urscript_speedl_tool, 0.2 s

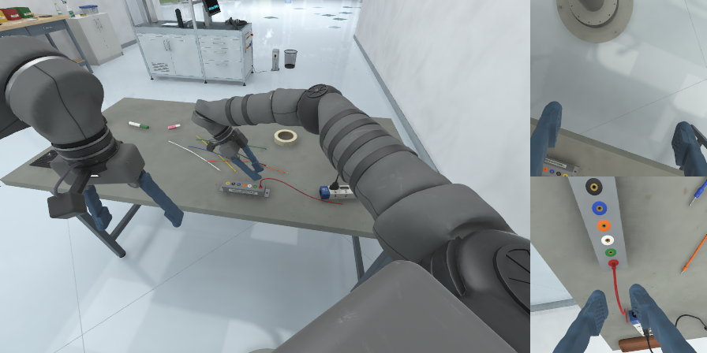R -28 509 547, 55 83 -9, 17 -1 98, 26. L -238 343 237, 0 100 0, -100 0 -5, 124. Camera 611, 0 69 72, 100 0 0

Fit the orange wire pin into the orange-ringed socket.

speedl(in_tool([-0.074, 0.110, -0.003, 0.04, 0.38, 0.15]), a=5) # right
rq_move(185) # right
speedl(in_tool([0.069, 0.133, 0.001, 0.00, 0.00, 0.00]), a=5) # left
rq_move(0) # left
